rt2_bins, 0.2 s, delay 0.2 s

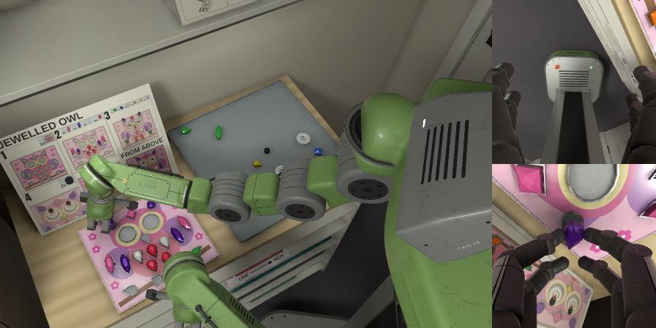R 684 -237 49, 19 1 -98, -4 100 0, 18, tips 18 -16 147, 18 18 147, -18 12 146, -18 -14 145. L 389 6 135, 0 0 -100, 0 -100 0, 126, tips 18 74 147, 18 -74 147, -18 -74 147, -18 74 147. Base. Camera 291 284 1224, 2 -54 -84, -99 -11 5

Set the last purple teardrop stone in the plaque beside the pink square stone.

0 128 128 128 128 128 128 248 128 128 128 128 128 128 128 128 128 128 128 128 128 128 128 128 128 128 0 128 128 128 128 128 128 128 128 128 128 128 128 128 128 128
